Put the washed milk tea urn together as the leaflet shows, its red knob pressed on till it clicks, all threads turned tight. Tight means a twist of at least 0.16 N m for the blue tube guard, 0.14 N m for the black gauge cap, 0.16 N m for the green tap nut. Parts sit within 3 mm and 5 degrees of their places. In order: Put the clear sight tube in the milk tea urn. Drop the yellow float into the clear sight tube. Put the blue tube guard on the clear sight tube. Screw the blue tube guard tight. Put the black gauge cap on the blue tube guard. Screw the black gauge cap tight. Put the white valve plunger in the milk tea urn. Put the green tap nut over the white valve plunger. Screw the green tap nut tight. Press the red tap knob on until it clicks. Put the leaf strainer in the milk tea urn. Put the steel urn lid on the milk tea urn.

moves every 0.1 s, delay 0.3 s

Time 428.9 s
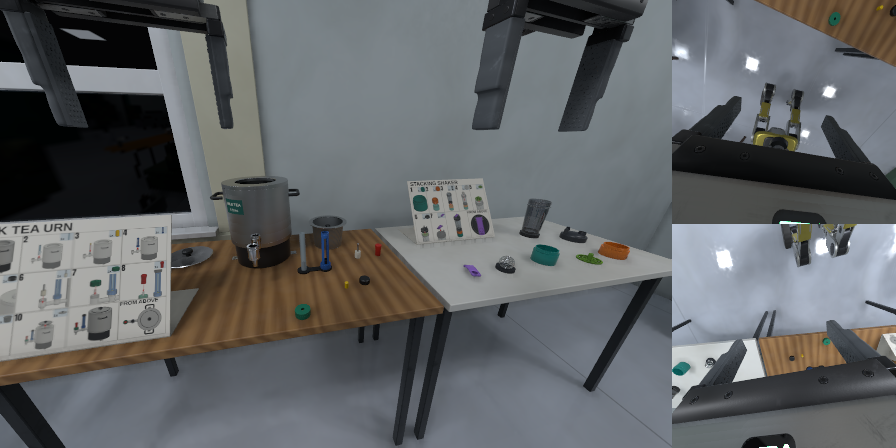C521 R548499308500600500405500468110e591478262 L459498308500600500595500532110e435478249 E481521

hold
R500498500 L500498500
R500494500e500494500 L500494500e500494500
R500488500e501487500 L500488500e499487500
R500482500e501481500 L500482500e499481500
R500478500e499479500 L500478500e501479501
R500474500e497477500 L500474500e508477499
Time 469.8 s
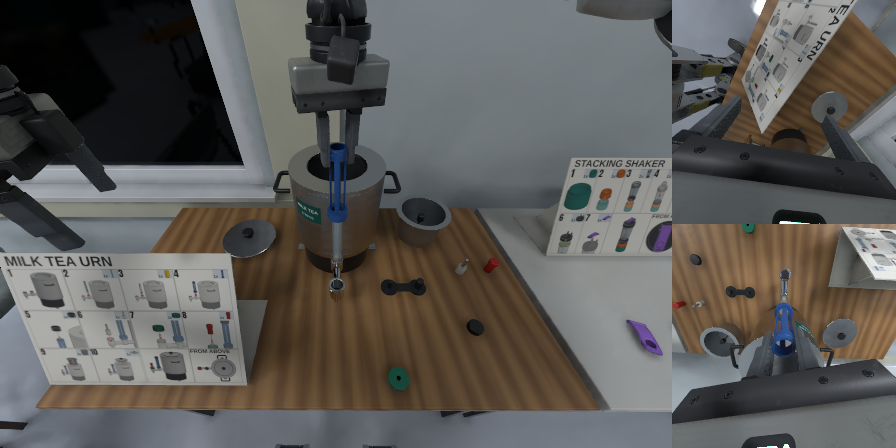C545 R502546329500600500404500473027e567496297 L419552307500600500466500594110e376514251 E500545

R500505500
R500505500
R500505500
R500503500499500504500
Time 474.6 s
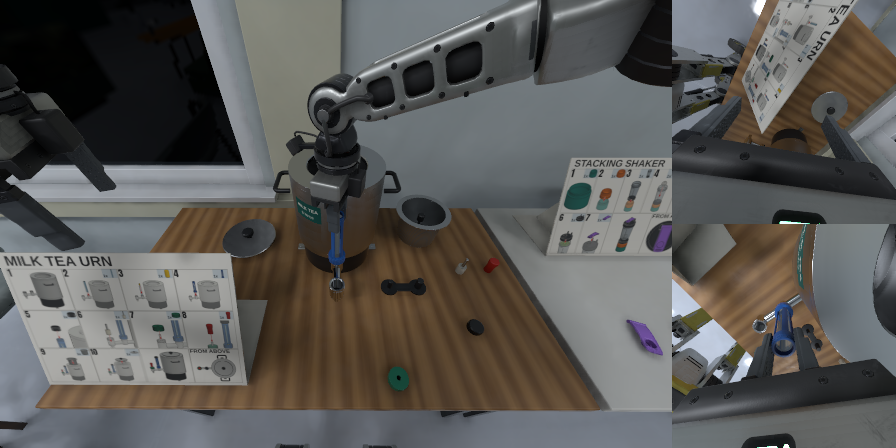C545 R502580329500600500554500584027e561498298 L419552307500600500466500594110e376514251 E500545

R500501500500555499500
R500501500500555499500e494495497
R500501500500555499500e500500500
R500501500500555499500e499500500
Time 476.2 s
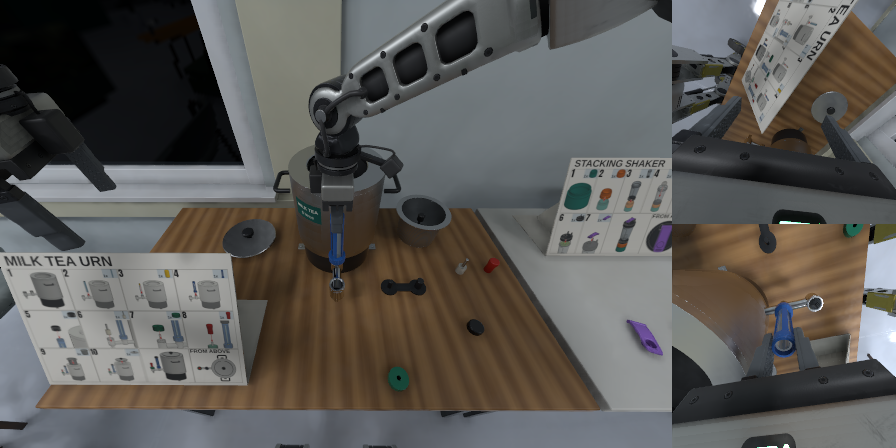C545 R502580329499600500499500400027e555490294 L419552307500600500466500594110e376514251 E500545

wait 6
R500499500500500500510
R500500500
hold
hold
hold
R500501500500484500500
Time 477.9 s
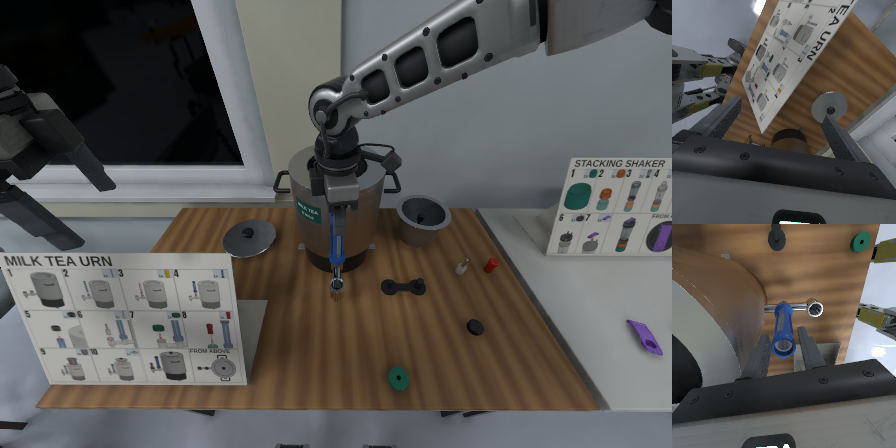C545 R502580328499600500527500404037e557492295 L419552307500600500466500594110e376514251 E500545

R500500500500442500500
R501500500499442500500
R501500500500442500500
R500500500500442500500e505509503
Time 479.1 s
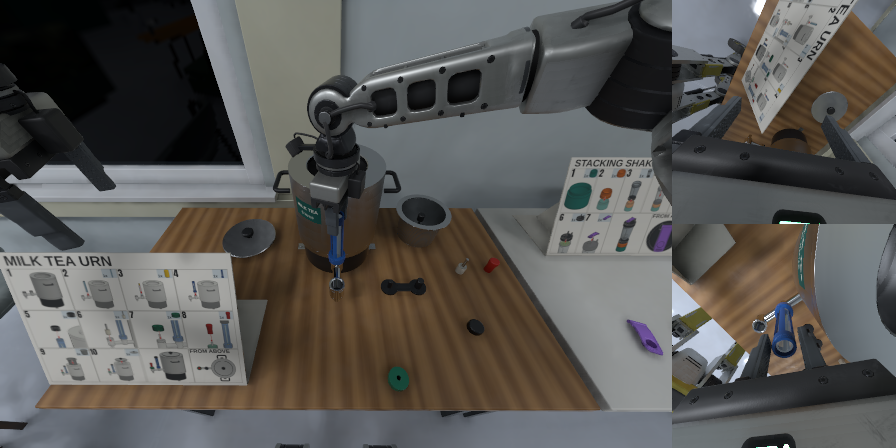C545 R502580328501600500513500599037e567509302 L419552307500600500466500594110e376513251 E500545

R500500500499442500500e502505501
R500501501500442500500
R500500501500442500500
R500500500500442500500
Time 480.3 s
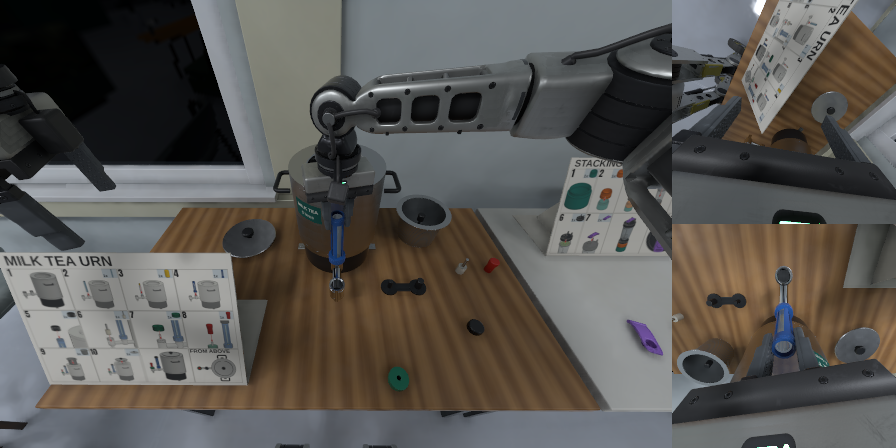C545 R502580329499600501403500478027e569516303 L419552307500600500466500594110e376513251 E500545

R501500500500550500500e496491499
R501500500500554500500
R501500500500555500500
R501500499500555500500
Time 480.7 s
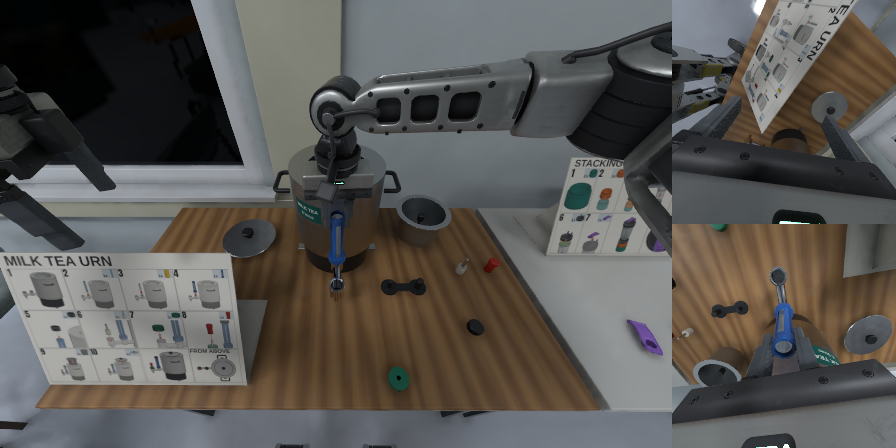C545 R502580329500600501400500503027e569516303 L419552307500600500466500594110e376513251 E500545

R501500499500555500500
R501500499500555500500e497491498
R501500499500555500500
R501500499500554500500
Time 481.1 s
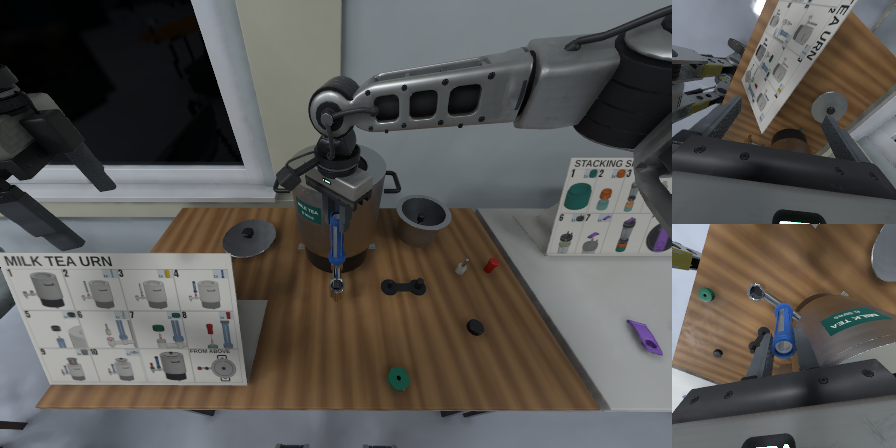C545 R502581329500600501434500575027e568513303 L419552307500600500466500594110e376514251 E500545

R501500499500554500500
R501500499500555500500e495489497
R501500499500555500500
R501500499500554500500
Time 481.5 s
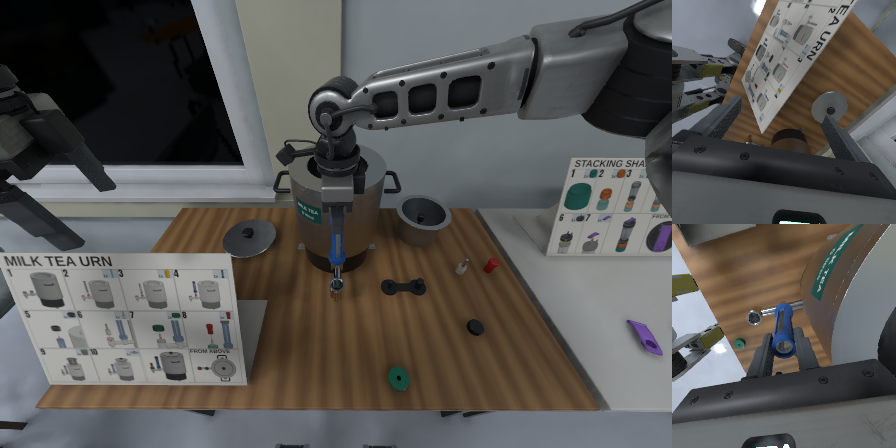C545 R502581329500600500520500598027e567509302 L419552307500600500466500594110e376514251 E500545

R501500499500554499500
R500500499500555499500
R500500499500555499500e493487495
R500500499500554499500
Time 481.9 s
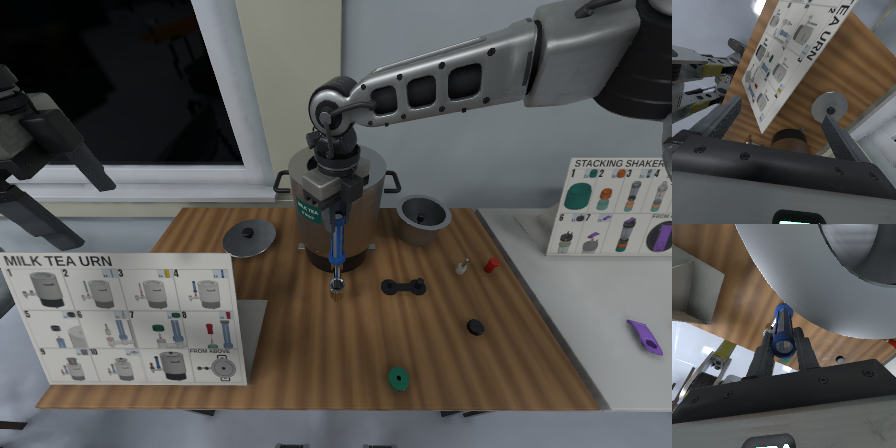C545 R502581329500600499585500552027e565504300 L419552307500600500466500594110e376513251 E500545

R500500499500554499500
R500500499500555499500
R500500499500555499500
R500500499500555499500
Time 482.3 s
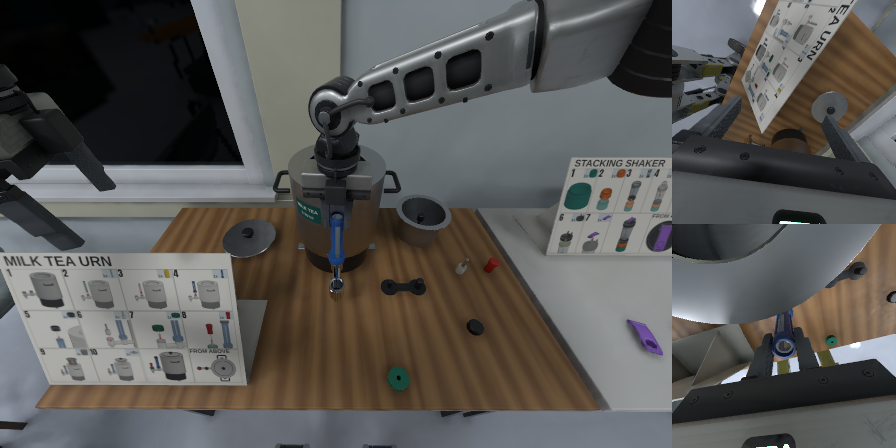C545 R502581329499600499596500473027e562499299 L419552307500600500466500594110e376513251 E500545

R500500499500554499500
R500500499500554500500e487485492
R500500499500540500500
R500500499500518500500
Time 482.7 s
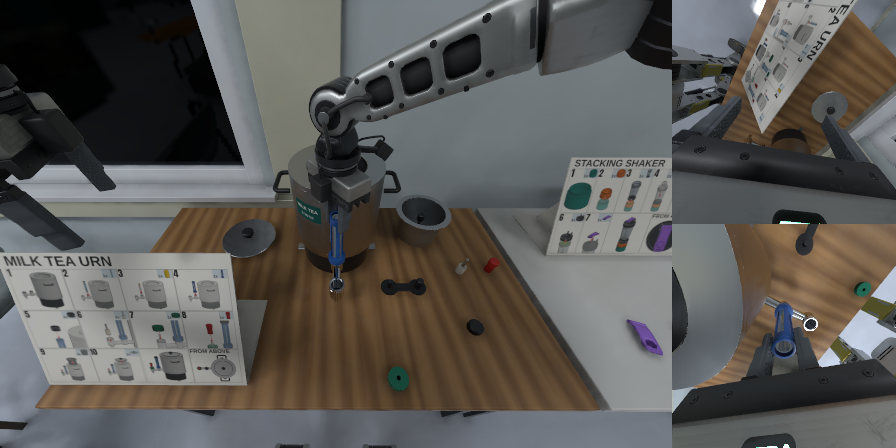C545 R502581329499600500545500411027e558494296 L419552307500600500466500594110e376513251 E500545

hold
hold
R500500499500500500510
hold
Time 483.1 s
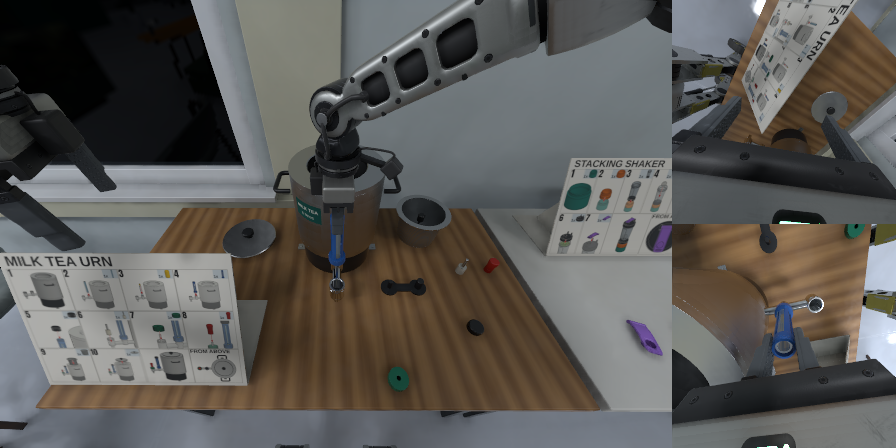C545 R502581328499600500500500400027e556491294 L419552307500600500466500594110e376514251 E500545

hold
hold
R500499501500494500500
R500499501500473500500
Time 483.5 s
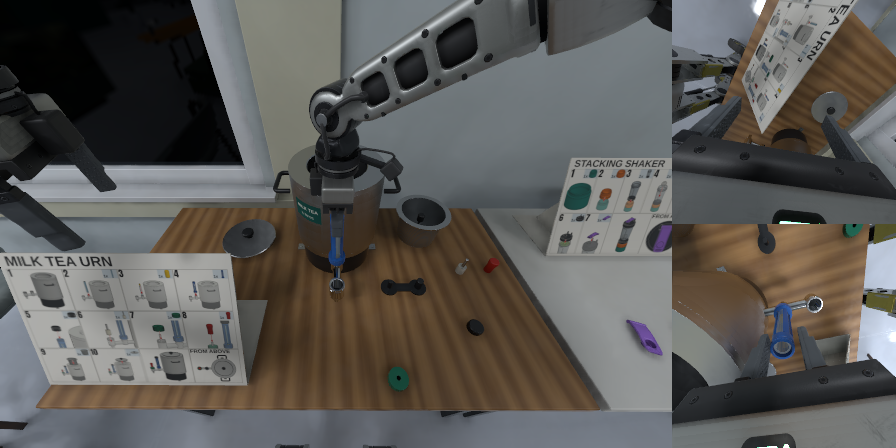C545 R502581328499600500500500400037e556491294 L419552307500600500466500594110e376514251 E500545

R500500500500452500500
R500501500500444500500
R500501500500442500500
R500500500500442500500
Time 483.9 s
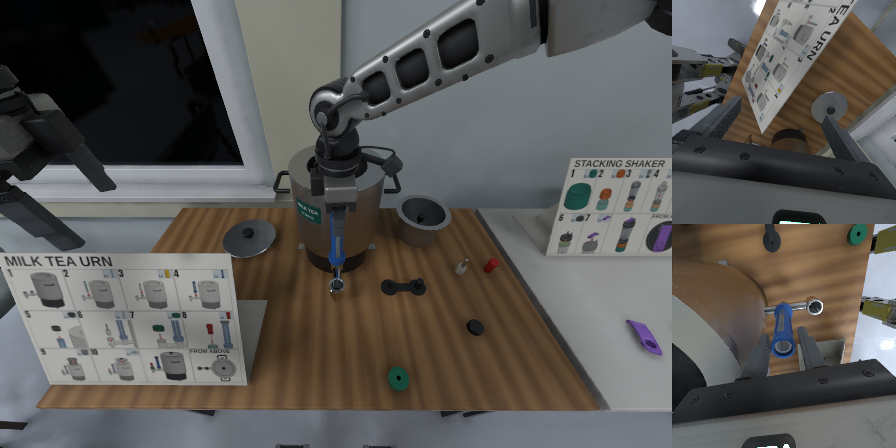C545 R502581328499600500517500401037e557492295 L419552307500600500466500594110e376514251 E500545

R500500500500442500500
R501500500500442500500
R501500500500442500500
R500500499500442500500e504509503
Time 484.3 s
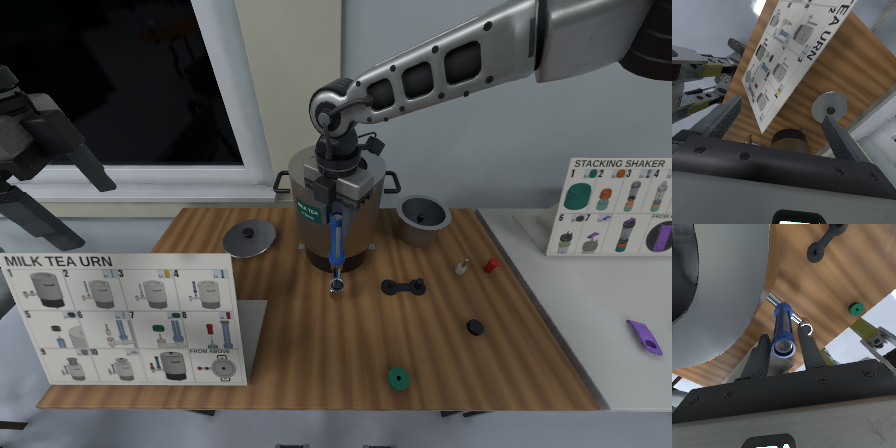C545 R502581328499600499591500459037e562500299 L419552307500600500466500594110e376514251 E500545

R500500500500442500500
R500500500500442500500
R500500500500442500500
R500501500500442500500
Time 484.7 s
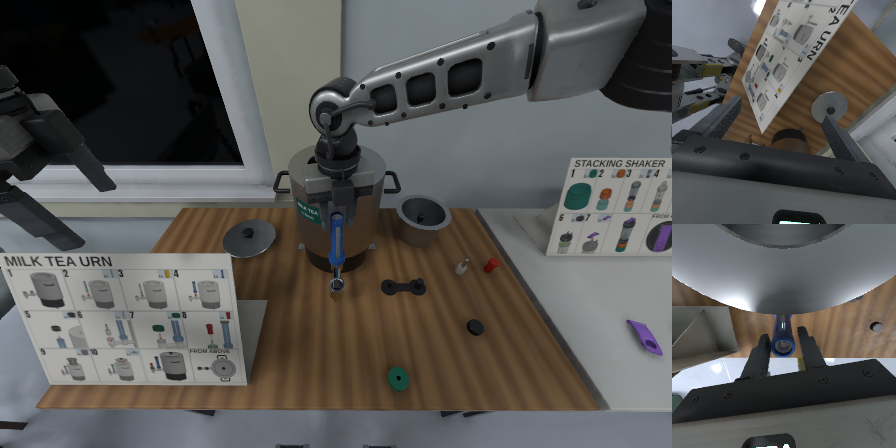C545 R502581328500600499594500533037e564504300 L419552307500600500466500594110e376514251 E500545

R500501500500442500500e503507502
R500500500500442500500
R500500500500442500500
R500500501500442500500
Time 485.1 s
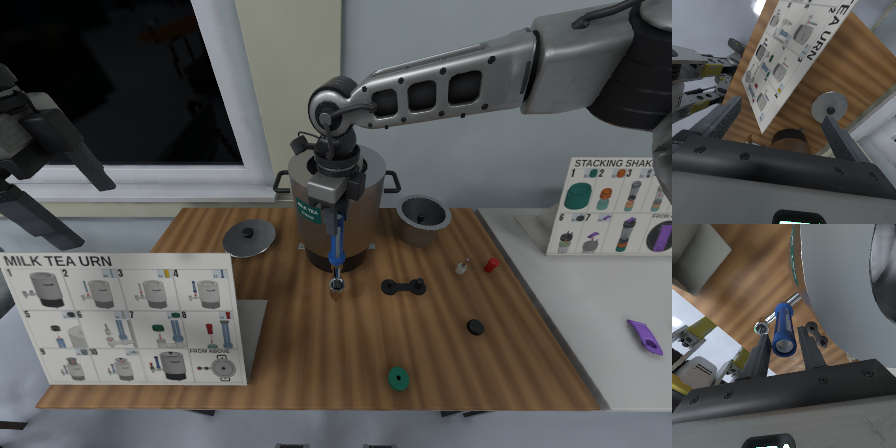C545 R502581328500600500524500597037e567509302 L419552307500600500466500594110e376513251 E500545

R500500501500442500500
R500500500500442500500
R500500500500442499500e501505501
R499500500500442499500
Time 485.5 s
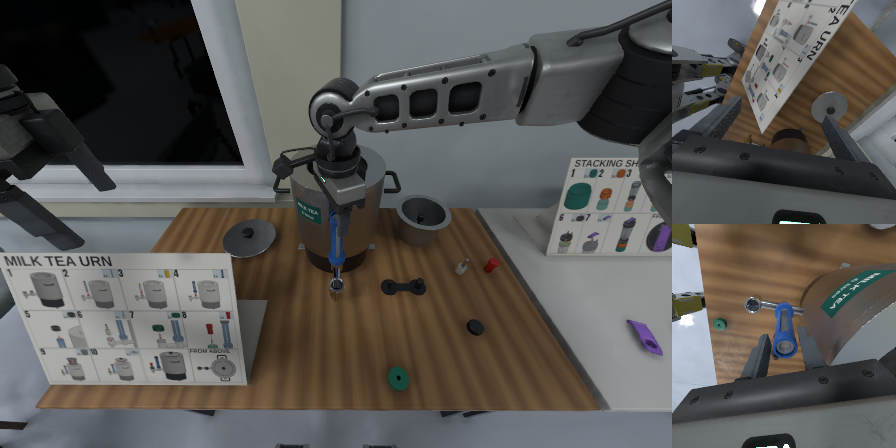C545 R502581329500600501441499581037e568513303 L419552307500600500466500594110e376514251 E500545

R499500500499446500500
R500500500499462500500
R500500500500478500477
R500500500500490500500
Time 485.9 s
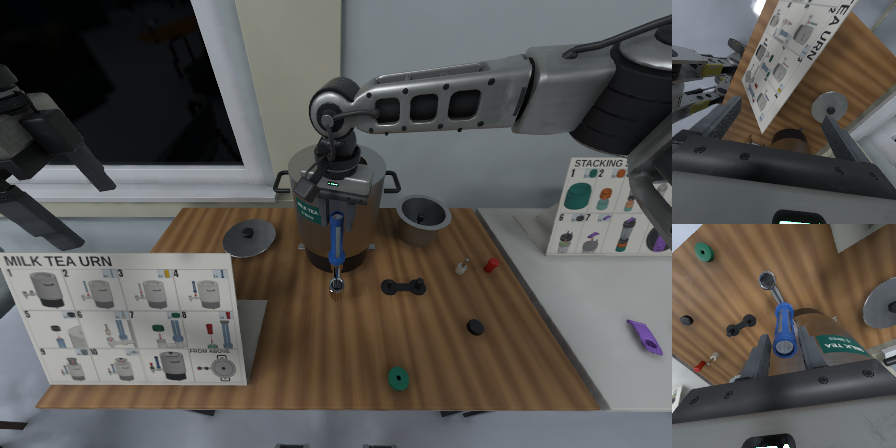C545 R502581329500600501400500507037e569516303 L419552307500600500466500594110e376514251 E500545

hold
hold
R500500500500506500500
R500500500500525500500
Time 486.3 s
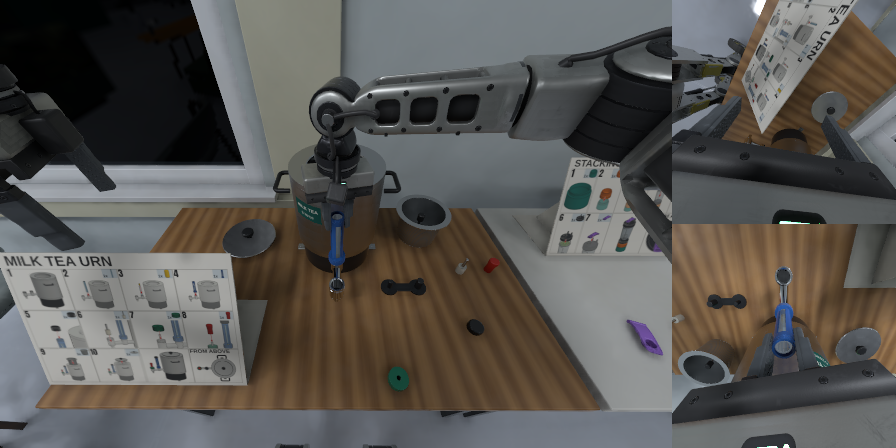C545 R502581329500600500403500478027e569517304 L419552307500600500466500594110e376514251 E500545

R500500500500544500500e497492499
R501500500500553500500
R501500500501555500500
R501500500501555500500
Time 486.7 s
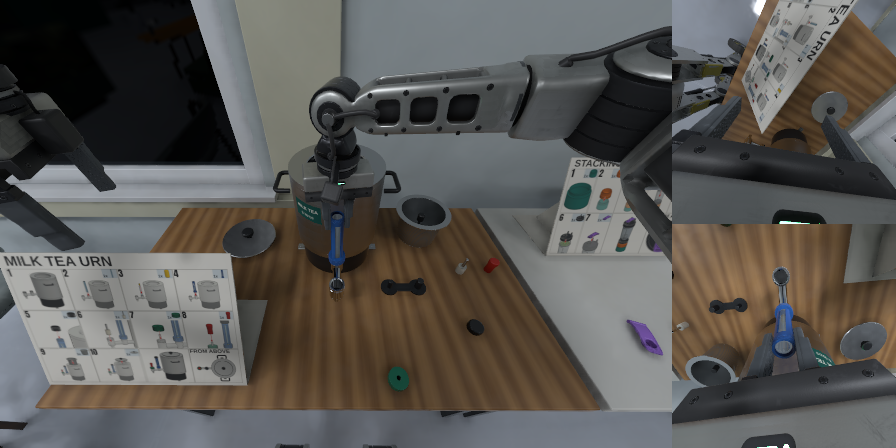C545 R502581329500600500400500503027e569516303 L419552307500600500466500594110e376513251 E500545

R501500500500555500500
R501500500500555500500e497491498
R501500499500554500500
R501500499500554500500
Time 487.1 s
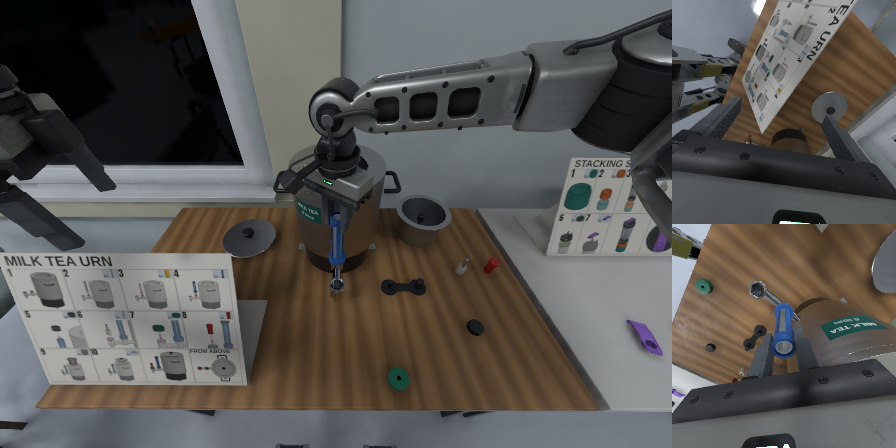C545 R502581329500600501434500575027e568513303 L419552307500600500466500594110e376514251 E500545

R501500499500555500500
R501500499500555500500e496489497
R501500499500555499500
R501500499500555499500
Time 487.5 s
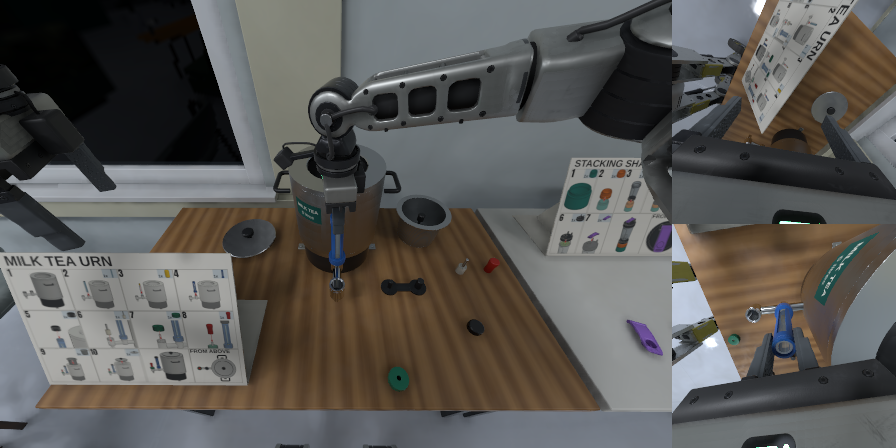C545 R502581329500600500499500600027e567510302 L419552307500600500466500594110e376514251 E500545

R501500499500554500500
R501500499500554500500
R501500499500555499500
R500500499500555499500e492486495
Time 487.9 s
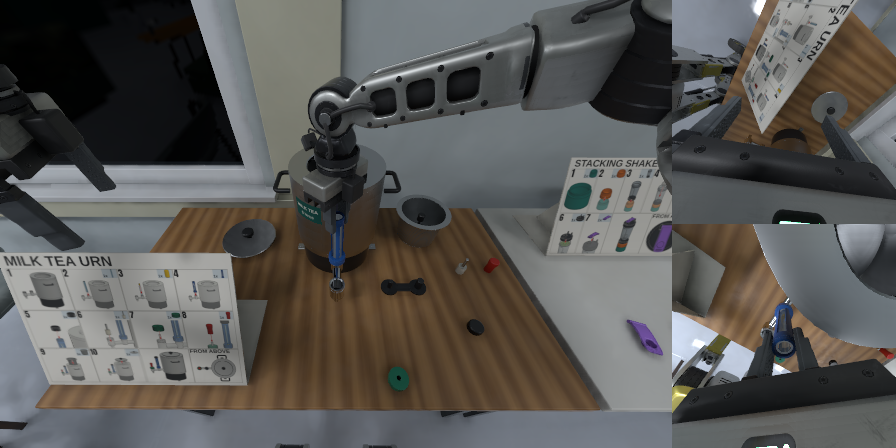C545 R502581329500600499580500560027e565505301 L419552307500600500466500594110e376513251 E500545

R500500499500554499500
R500500499500554499500
R500500499500555500500
R500500499500555500500
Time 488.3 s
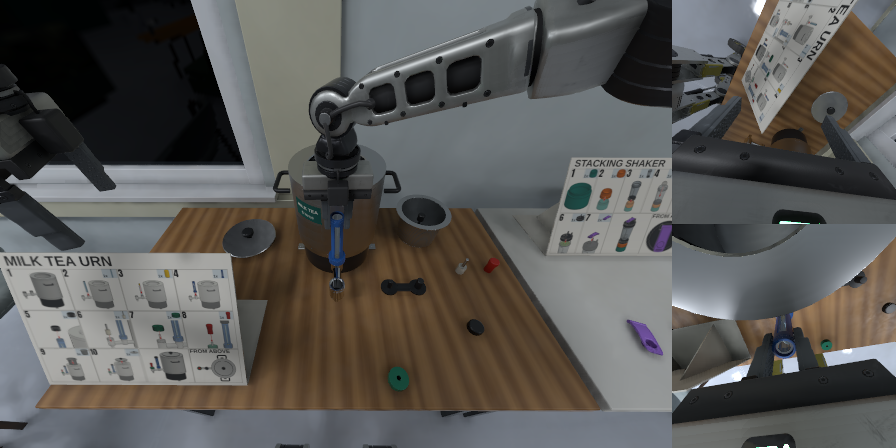C545 R502581329500600499598500482027e562500299 L419552307500600500466500594110e376513251 E500545

R500500499500554499500
R500500499500554499500
R500500499500550500500
R500500499500530500500
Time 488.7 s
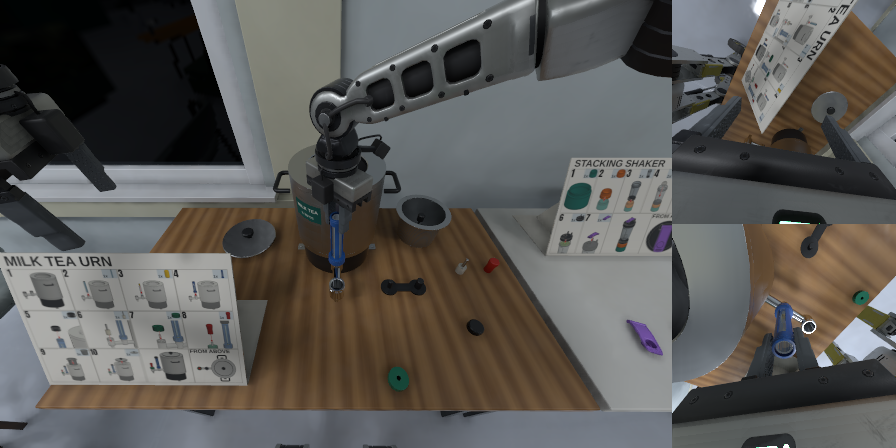C545 R502581329499600500554500416027e559496297 L419552307500600500466500594110e376514251 E500545

hold
R500500499500501500500
hold
R500500499500500500511
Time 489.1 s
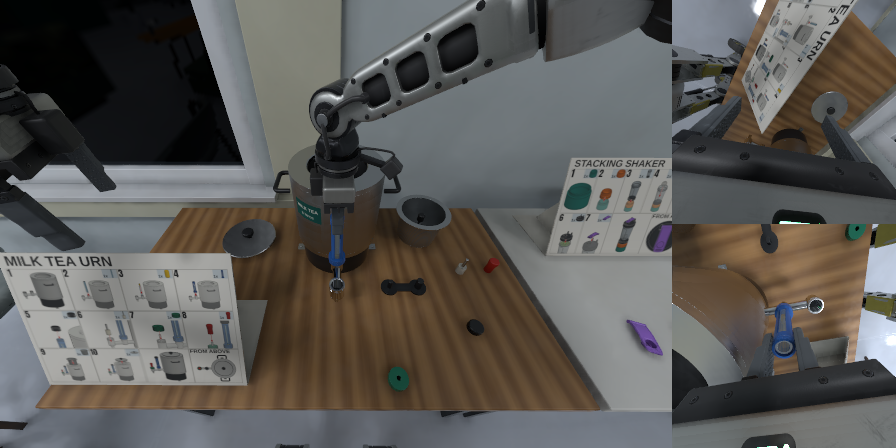C545 R502581329499600500501500400027e557493295 L419552307500600500466500594110e376514251 E500545

hold
hold
hold
R500500501500494500500
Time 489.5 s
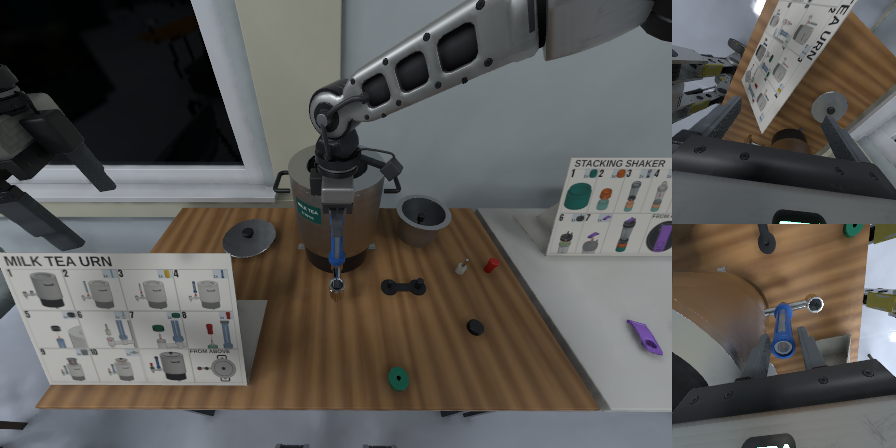C545 R502581328499600500499500400038e557492295 L419552307500600500466500594110e376514251 E500545

R500500501500473500500
R500500500500452500500
R500500500500443500500e508511506
R500500500500442500500
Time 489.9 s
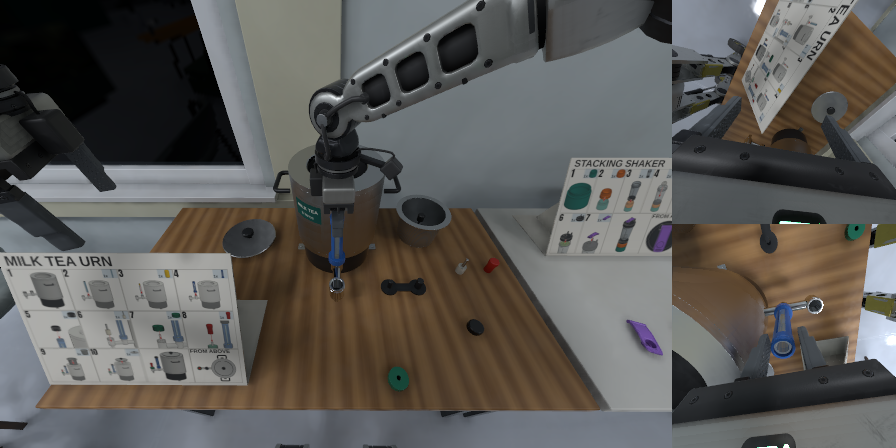C545 R502581328499600500508500400038e557493295 L419552307500600500466500594110e376514251 E500545

R500500500500442500500
R500500500500442500500
R500500500500442500500
R500500500500442500500
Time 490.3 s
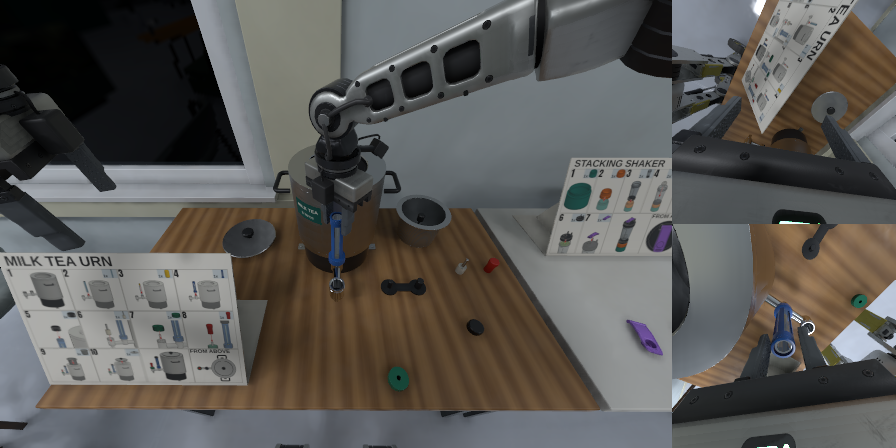C545 R502581328500600499586500449038e562499299 L419552307500600500466500594110e376514251 E500545

R501500500500442500500
R501500500500442500500
R500501500500442500500e502508503
R500501500500442500500
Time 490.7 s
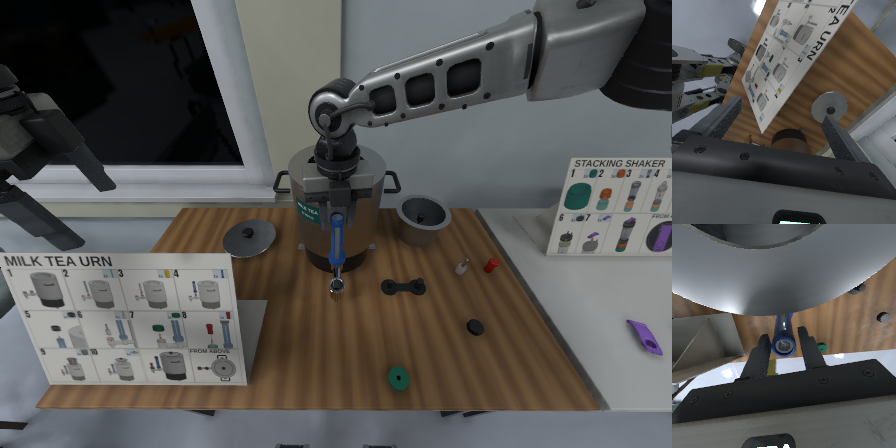C545 R502581328500600500594500533038e565505301 L419552307500600500466500594110e376514251 E500545

R500500500500442500500
R500500500500442499500
R500500500500442500500
R500500500499442500500
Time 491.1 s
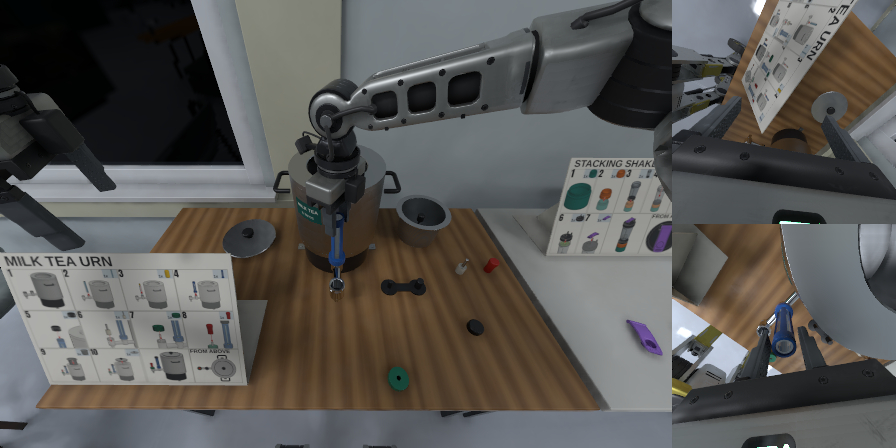C545 R502581328500600500535500594038e567509302 L419552307500600500466500594110e376514251 E500545

R500500501499442500500e502506501
R500500501500443500500
R500500500500442500500
R500500500500442500500
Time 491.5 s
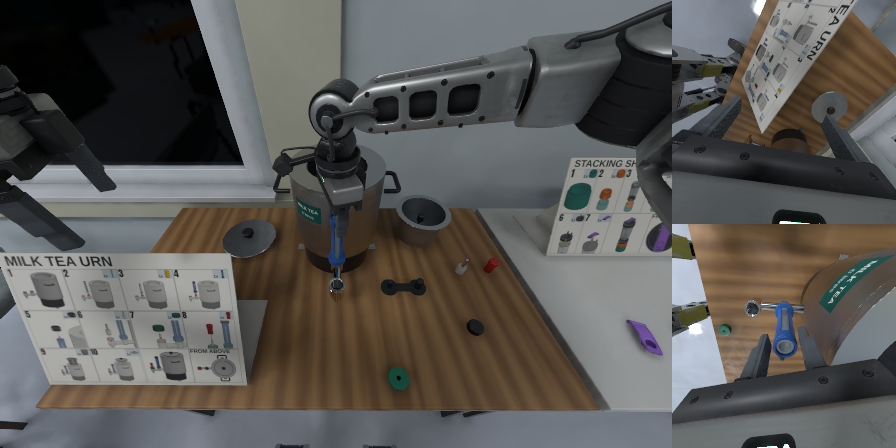C545 R502581329500600500450500587038e568513303 L419552307500600500466500594110e376514251 E500545

R499500500500442500500
R499500500500446500500
R500500500500461500500e499502501
R500500500500478500476
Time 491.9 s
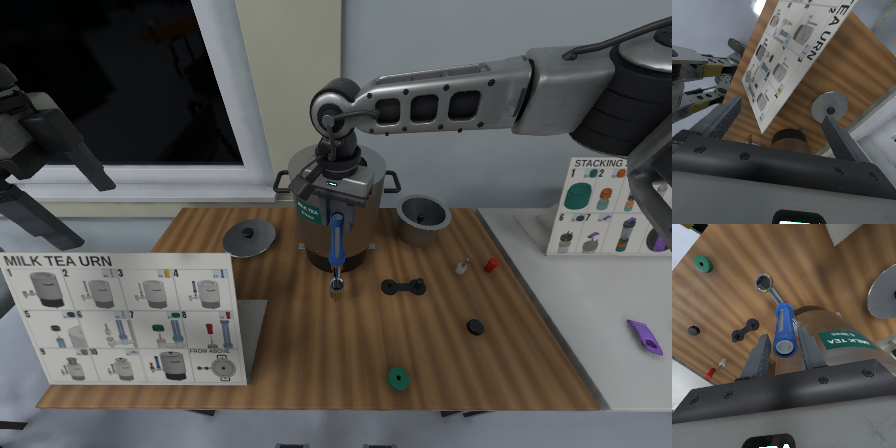C545 R502581329500600501402500518038e569516303 L419552307500600500466500594110e376513251 E500545

R500500500500490500500
hold
hold
R500501500500506500500
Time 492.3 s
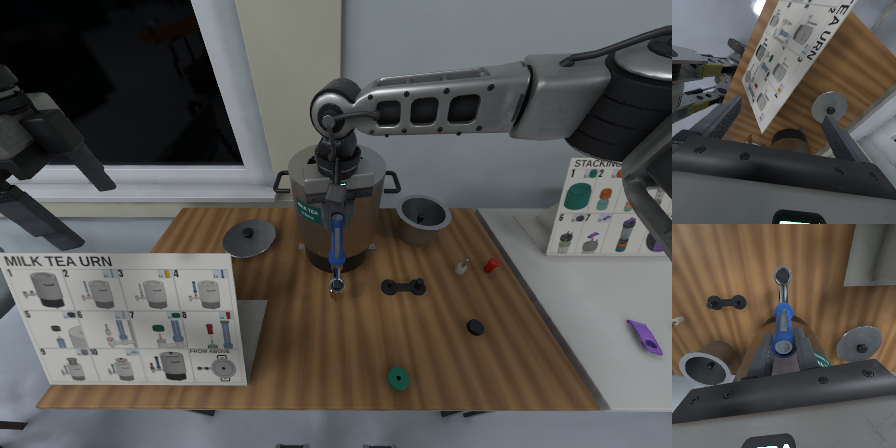C545 R502581329499600501402500478027e569517304 L419552307500600500466500594110e376514251 E500545

R500501500500526500500
R501501500500545500500
R501501500500554500500
R501501500500555500500e497493499
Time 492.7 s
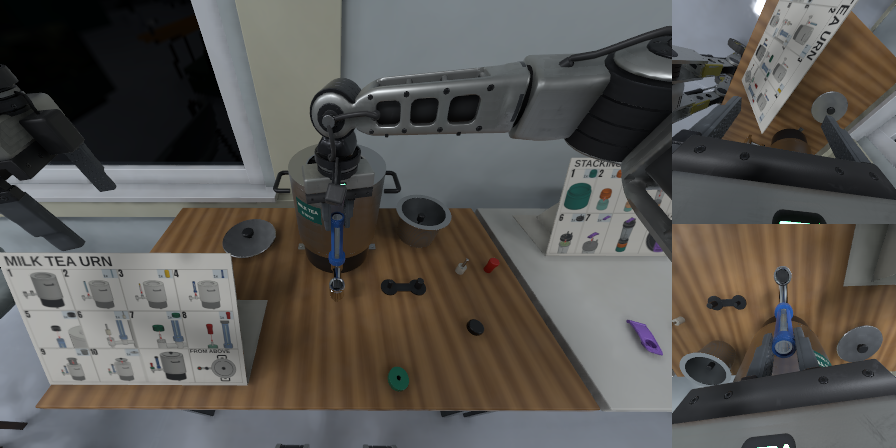C545 R502581329499600501400500494027e569516304 L419552307500600500466500594110e376514251 E500545

R501501500500555500500
R501501499500555500500
R501501499500555500500e497491498
R501500499500555500500
